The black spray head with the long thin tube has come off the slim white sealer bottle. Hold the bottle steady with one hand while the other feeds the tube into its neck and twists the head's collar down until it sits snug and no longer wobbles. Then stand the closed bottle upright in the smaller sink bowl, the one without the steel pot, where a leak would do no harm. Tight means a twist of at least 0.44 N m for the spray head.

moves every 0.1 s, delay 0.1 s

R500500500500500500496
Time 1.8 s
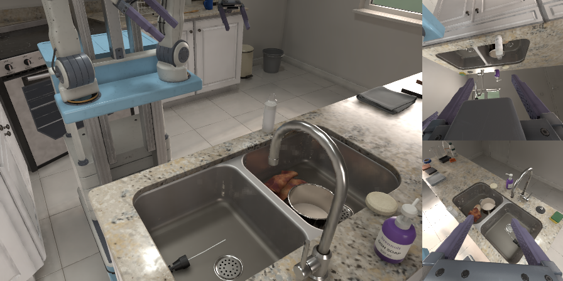C534 R473554450574565485471511405080e378519514 L528585574525563427593505536080e470520566

R500505498500500501500 L503502499502502500500
R501514496500500503495 L507507497506506500500
R501531491499499508500 L514514494513513499500
R502549485499498512496 L522522491520520497500
R503564481498497516500 L529528489527527495500
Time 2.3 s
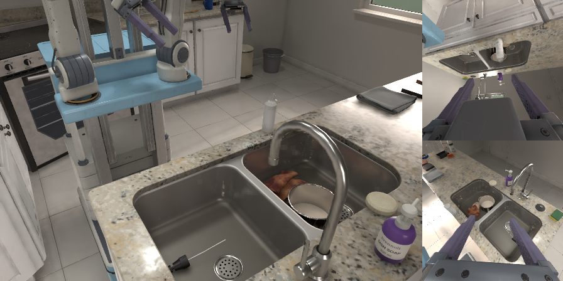C534 R474562447570570485471509405069e380519511 L531588573518571432597500526080e472520565

R503574478498496518497 L534532487530531493500
R502578477498496519500 L536534486532533492500
R501581477498495520496 L535535485532534490500
R502581477497493519500 L534535485531534488500
R502581477497492519496 L531534485530535487500
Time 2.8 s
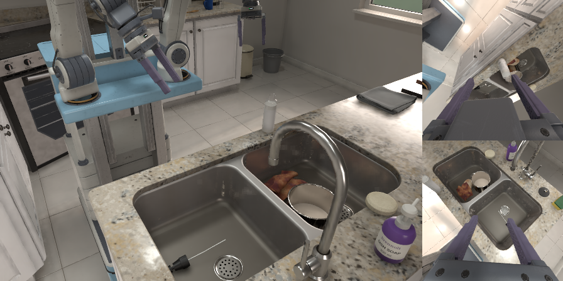C534 R475593438550585487476500403062e393520498 L545602567503593463597488478080e478521562

R502580477497491518500 L528534486529536487500
R502580476497491517497 L525533486528537487500
R502579476496490516500 L522533485526538487500
R502580476496489515500 L519532484524539486500
R503579476496488515500 L516531484523540486500
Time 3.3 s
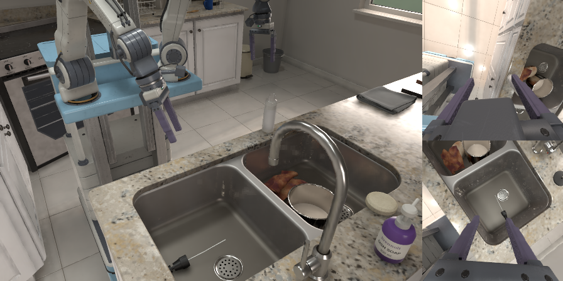C534 R475625428530595489490492401055e411528481 L554616561511599497570490429080e481521557

R503579476496488514500 L513531483521541487500
R503579476496488512500 L510530482519543487500
R503579476495487511497 L507530481517544488500
R504579476495487510500 L503530479514544488500
R505579476494486509500 L501530478512545488500
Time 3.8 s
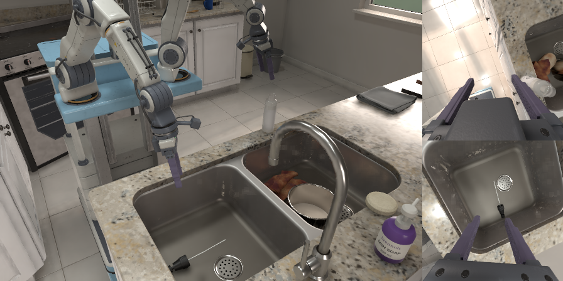C534 R476656419515598488509487401052e427546465 L558628554532594510517504402080e482521554

R505577476494486507500 L498530477509544489500
R504573477494487506500 L495528476505543490500
R504567478495488504500 L494526476502540491500
R504559481495489503500 L492523477498536492500
R504551484496491502500 L492521478496532493500
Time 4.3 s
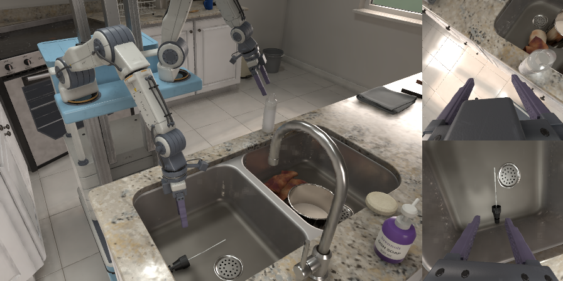C534 R478685409509598484528482406052e437568455 L557639545547588494462514408080e486522553

R503545486496492502500 L491520477493530494500
R503538488496493501500 L491519475489531493500
R502531490497494501500 L491518472484533492500
R501520494 L492516471479533491500
L494511472477531491500
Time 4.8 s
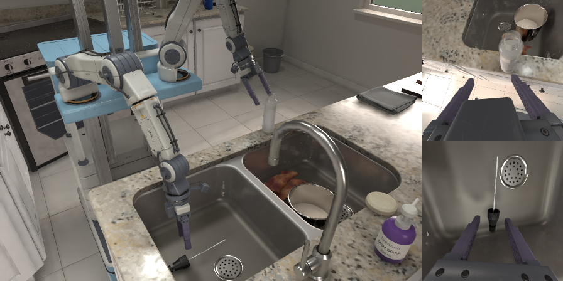C534 R479699405509598480537479410052e440580451 L554646537546581464430508429080e495526557

L495506477479524492500
L497502484483517493500
L498501491489510496500
hold
hold
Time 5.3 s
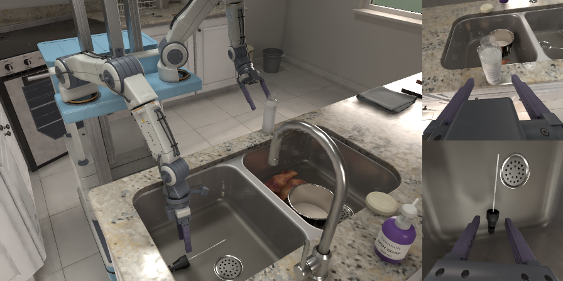C534 R479701404509598480538478410052e440582451 L552649529538565434414500450080e511535567

hold
L500500500
hold
R500501500 L500501499
R499507497 L503504495
R498515494 L506509490
R496527490500499500500 L511516483
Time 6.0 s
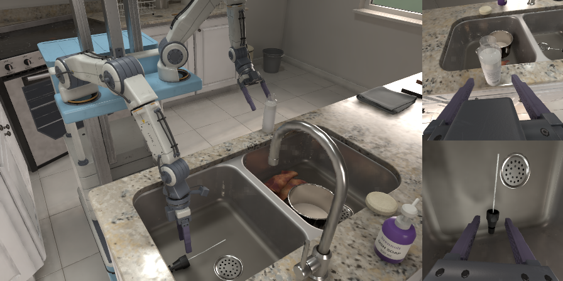C534 R479702404509598480538478410052e440583451 L553649528538564433413500450080e512537567

R495535489 L514521478
R496536489 L514523476
R498532491 L513522478
R500524494 L510517483
R500516496 L507512488
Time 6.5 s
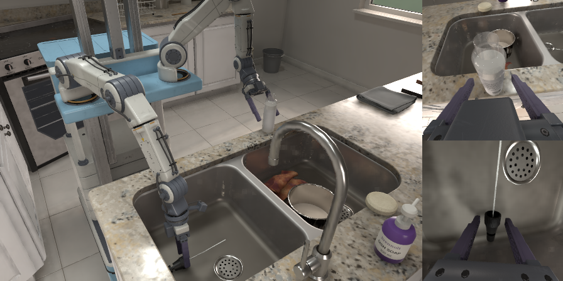C534 R478715400509598480539478410052e440597447 L558658519538564433413500451080e522545561

R500509498
R500504499499500500460 L501503497500500500460
R500502500499500500460 L500500499500500500460
R501500500500500500460 L500500499500500500460
R500500500500500500490 L500500500500500500490
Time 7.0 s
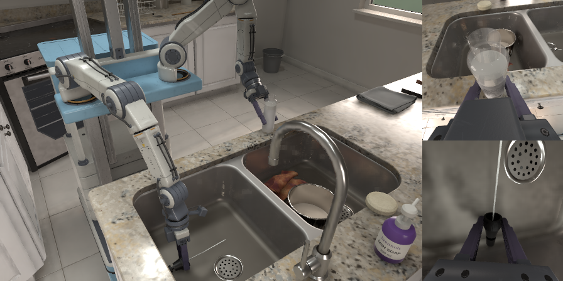C534 R478718399509597479538478410035e440599447 L559660517538564433413500451045e524546559

R500500500500500500490 L500500500500500500490
R500500500500500500490 L500500500500500500490
hold
hold
R500499500 L500499500
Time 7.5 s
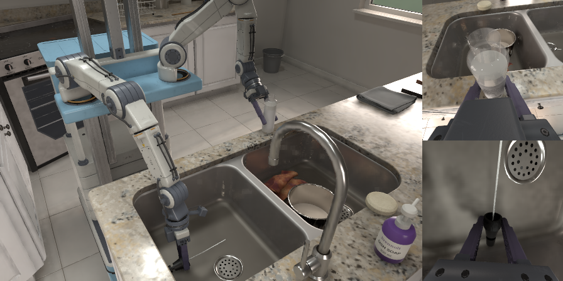C534 R478718399509598480538478410035e440600447 L559660517538564433413500451045e524546559

R500494501 L498497498
R500487501 L495495496500501500500
R499474503 L490492491500503500500
R499462506500498500500 L484491487500506500500
R501446511501494501500 L477492482500511500500
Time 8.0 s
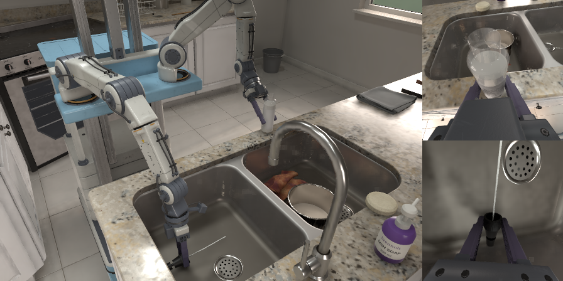C534 R478713400509597480538478410035e440596447 L557658516537565433412500452045e523545558

R503436517502488502500 L473494479499515500500
R507429525505479503500 L469496476499519500500
R510427531507470503500 L467498475499522500500
R514426538510462502500 L466499474500524500500
R517427542511457499500 L465499475500524500500
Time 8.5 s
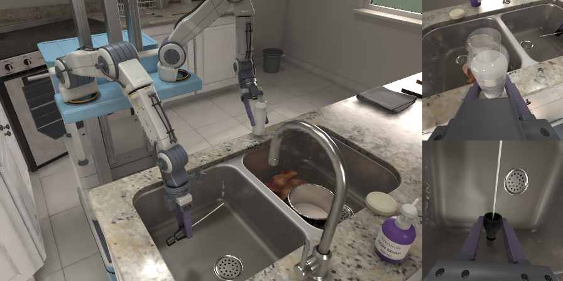C534 R481684410511599488564484425035e437569454 L544657506518564425403500477045e521543554

R521428546511454495500 L465500475500524500500
R523430548511453491500 L466500476500523500500
R524432549510453488500 L468501477500521500500
R525434550510454485500 L470502479500519500500
R526436550509455482500 L474505482499514500500
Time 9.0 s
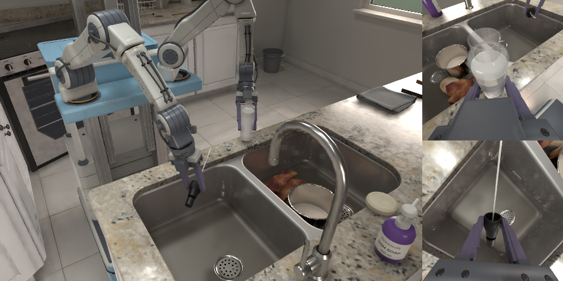C534 R490656428522597511595482474035e432553462 L531657497494565424400500507045e521544547

R526438549508456479500 L480507485499509500500
R526441549506457476500 L486507490
R526443548505458474500 L491505493500502500500
R525445547504460472500 L495503497
R525447546504461471500
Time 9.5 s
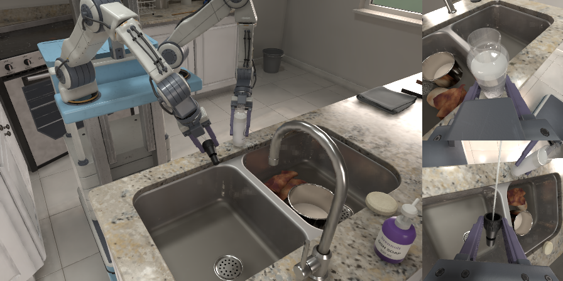C534 R499635445536587534587456522035e429546467 L525659493488564424401500515045e523546543

R524450545503462469500
R523452545502463468500
R522454544502465466500
R521456543502467465500
R520458541502468463500
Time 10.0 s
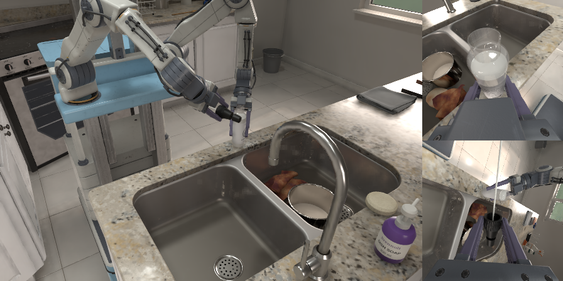C534 R509616463546568557540427555035e428543470 L525660492488564424401500515045e523546543

R519461540501470462500
R518463538501471461500
R518465537502473459500
R517468535502475458500
R516470535503477457500
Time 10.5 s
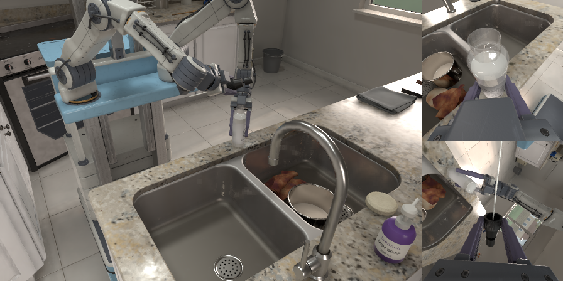C534 R518599480547540579468424557035e433547471 L525660492488564424401500515045e523546543

R514473533503480456500
R513476531504482455500
R512479528505485455500
R511481526505487454500
R509485523506490455500
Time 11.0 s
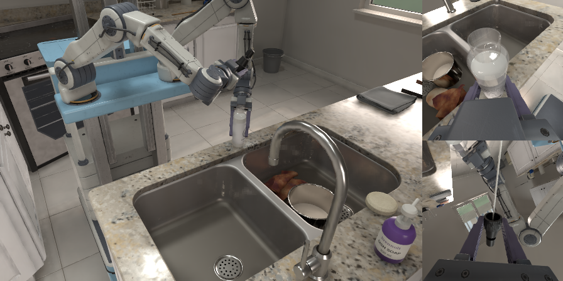C534 R524590492541509591418459541035e441555471 L525660492488564424401500515045e523546543

R508488520506492457500
R506492515506495465500
R504495511505497474500
R502497506503499485500
hold
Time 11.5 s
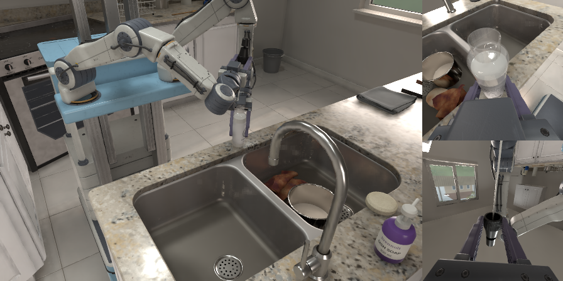C534 R526587498532486594405498532035e448564471 L525660492488564424401500515045e523546543

hold
hold
hold
R500505500
R500510500
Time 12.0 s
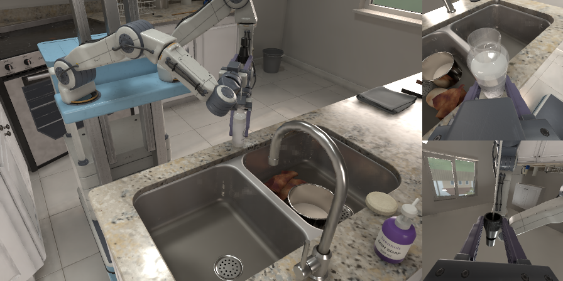C534 R526586498532485594405500533035e448565471 L525660492488564424401500515045e523546543

R500521500
R500531500
R500543499
R500553499
R499560500
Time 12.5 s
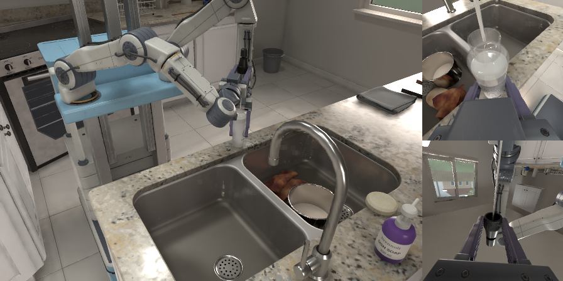C534 R526597498532485594405500533035e450569470 L525660493488564424401500515045e523546543

R499564500
R499561500
R499554500
R499540500
R500527501
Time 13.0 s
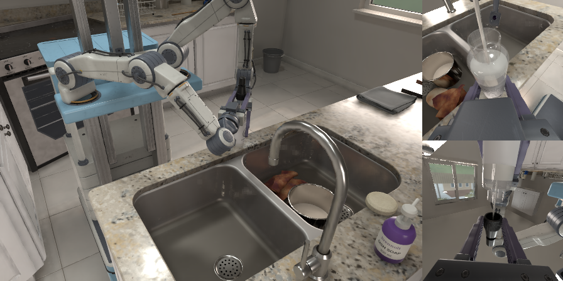C534 R526622498532485594405500532035e454588467 L525660492488564424401500515045e523546543

R500514501
hold
R500502500
hold
hold
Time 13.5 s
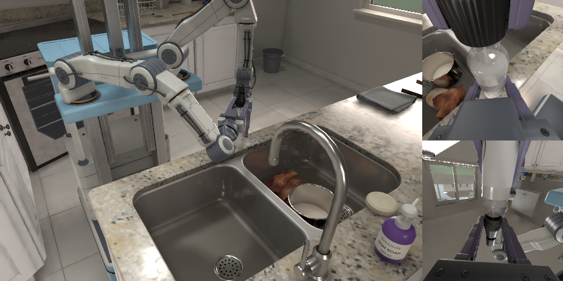C534 R526626498532485594405500533035e455591467 L525660492488564424401500515045e523546543

hold
hold
R499501499
R499503499
R499504499
R500505499
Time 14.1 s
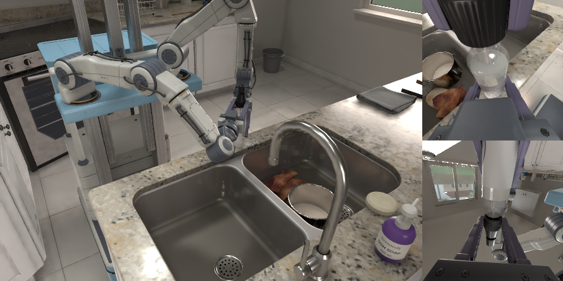C534 R526627498532485594405500533035e455591467 L525660493488564424401500515045e523546543

R500505500
R500505500
R500505500
R500505500
R500505500
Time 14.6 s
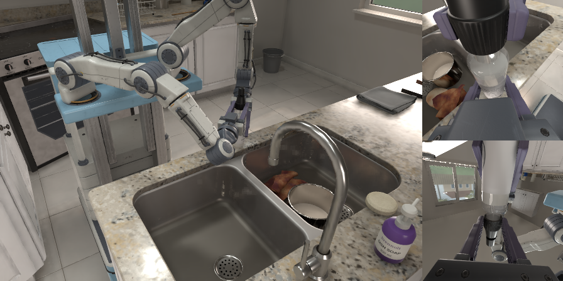C534 R526629498532485594405500533035e455593467 L525660493488564424401500515045e523546543

R500505500
R500505500
R500505500
hold
R500502500
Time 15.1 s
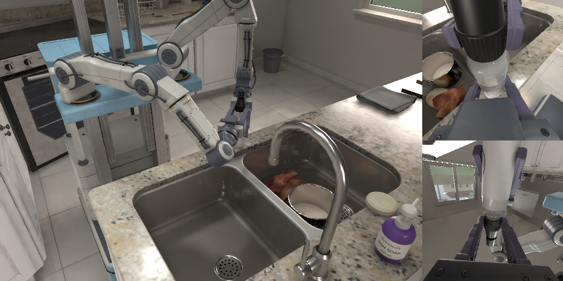C534 R526630497532485593405500533035e455595467 L525660492488564424401500515045e523546543

hold
R500500500
hold
hold
hold
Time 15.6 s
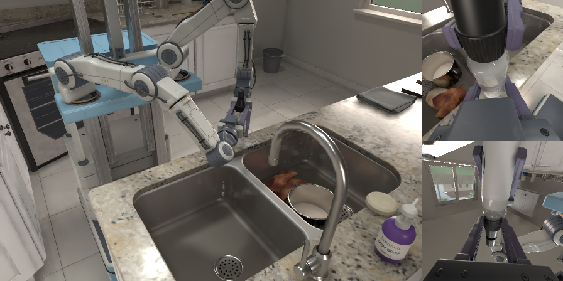C534 R526630497532485593405500533035e455595467 L525660492488564424401500515045e523546543

hold
hold
R500500500500503500500
R501500500500507500500
R502499500500514500500
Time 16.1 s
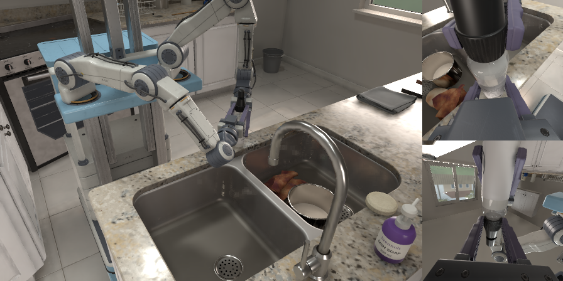C534 R526630498534485593406500534035e455593467 L525660493488564424401500515045e523546543

R502499500500519500500
R502499500500525499500
R502499500500527499500
R501500499500525500500
R500501499499520500500
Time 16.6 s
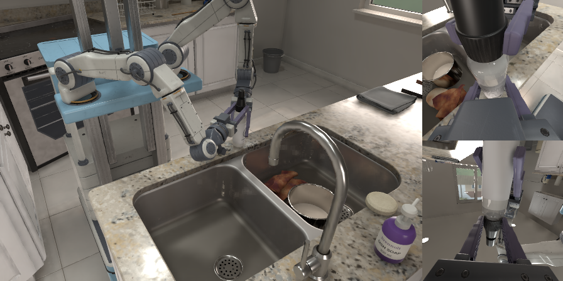C534 R527630497556485581418500557035e453581468 L525660493488564424401500516045e523546543

R500501499499513500500
R500501500500506500516
R500500500
hold
hold
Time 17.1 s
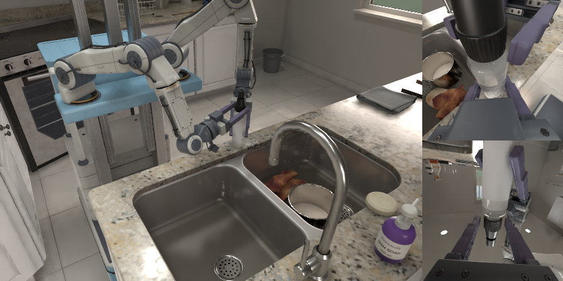C534 R527631497570485570429500571051e452575469 L525660492488564424401500515045e523546543

R500500500499500501500
R500500500495500504500
R501501501490500509500
R500501502483499516500
R499503502476499523500
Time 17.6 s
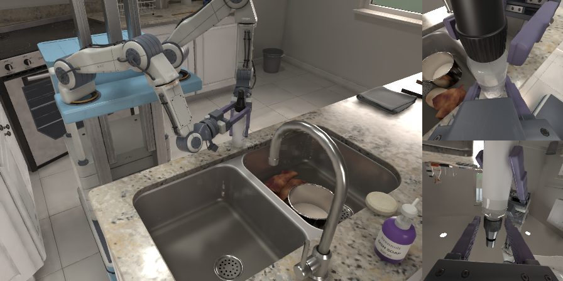C534 R527631497570494571429500570051e450569470 L525660492488564424401500515045e523546543

R498504501471499528500
R498504500469500530500
R498504498469500530500
R498502497470500528500
R499501496472501524500
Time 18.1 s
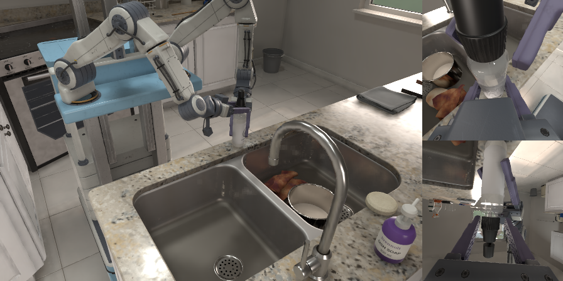C534 R526633498561546565428498569051e441549480 L525660492488564424401500515045e523546543

R500500496475501521500
R500500496477501519500
R500500497479500518500
R500501498480500518500
R500501498480500518500
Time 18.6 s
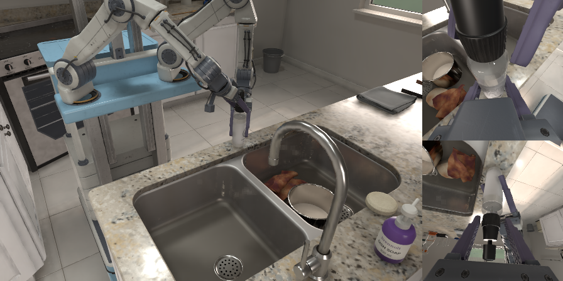C534 R526633497544577546429499570051e440544488 L525660492488564424401500515045e523546543

R499501498479500520500
R498501498478500521500
R498501497476500522500
R499501495475498522497
R499500495476488517500
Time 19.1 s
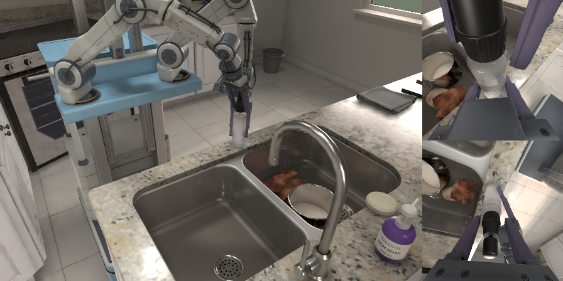C534 R526633497517597519428499569050e448550498 L525660493488564424401500515045e523546543

R499500495480474512500
R498499497487456506500
R499499499493440503500
R499500500497430501500
R500500500499426500500
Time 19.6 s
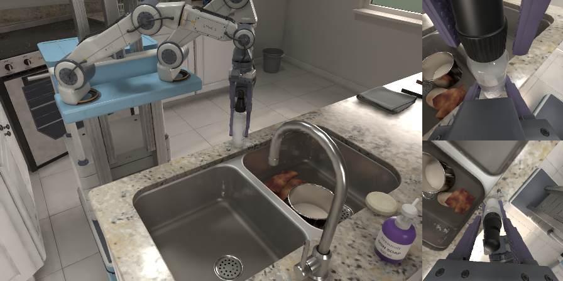C534 R525633495501600501407500536048e453557502 L525660492488564424401500515045e523546543

R500500500500425500500
R500500500500424500500
R500500500500424500500
R500500500500426500500
R500500500500438500500
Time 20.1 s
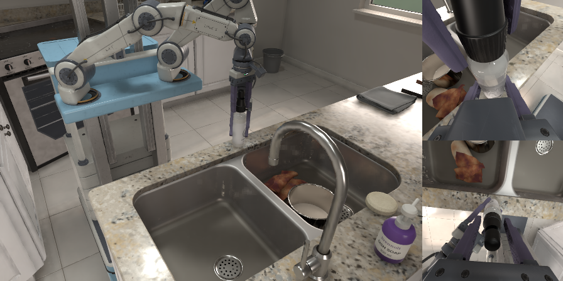C534 R525633495500600500421500438048e453557502 L525660493488564424401500515045e523546543

R500500500500452500500
R500500500500470500500
hold
hold
hold
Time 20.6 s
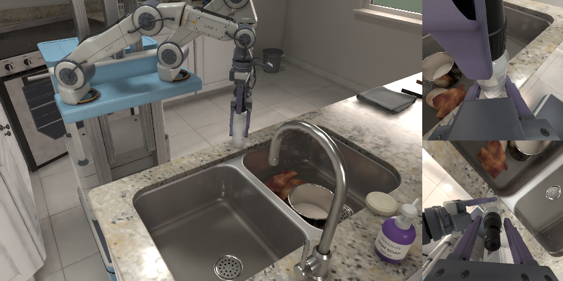C534 R525633495500600500474500404048e453557502 L525660493488564424401500515045e523546543

hold
hold
R499499500500500500460
R499499500500500500460
R500499500500500500460
R500500500500500500490
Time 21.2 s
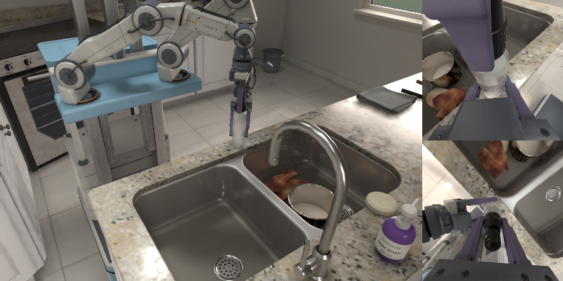C534 R525633495500600500474500403035e453557502 L525660492488564424401500515045e523546543

R500500500500512500490
R500500500500533500490
R500500500500554500500
R500500500500566500500
R500500500500571500500
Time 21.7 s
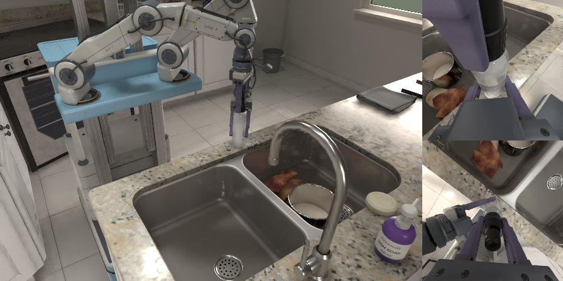C534 R525633495500600500441500419035e453557502 L525660492488564424401500515045e523546543

R500500500500573500500
R500500500500573500500
R500500500500573500500
R500500500500574500500
R500500500499574500500
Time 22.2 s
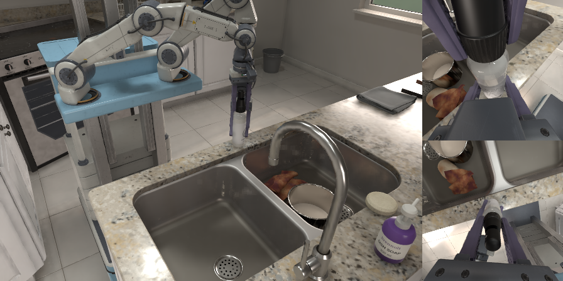C534 R525634496500600500400500505035e453558502 L525660492488564424401500515045e523546543

R500500500499574500500
R500500500499573500500
R500500500500573500500
R499500500500574500500
R499500500500574500500
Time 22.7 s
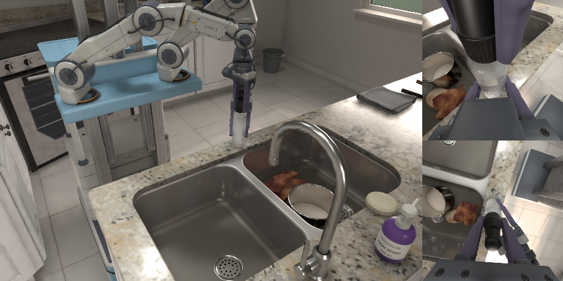C534 R525634496500600500443500582035e453558502 L525660492488564424401500515045e523546543

R499500500499574500500
R500500500499573500500
R500500500500573501500
R500501500500574500500
R499501499500574500500 L500500500501500500500
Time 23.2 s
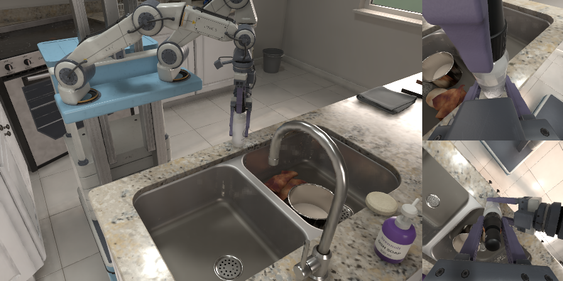C534 R525634496500600500539500592035e453557502 L525660492488564424401500515045e523546543

R499500500500574500500
R499500500500573501500
R500500500500573501500
R500500500500574501500
R500501500500574501500
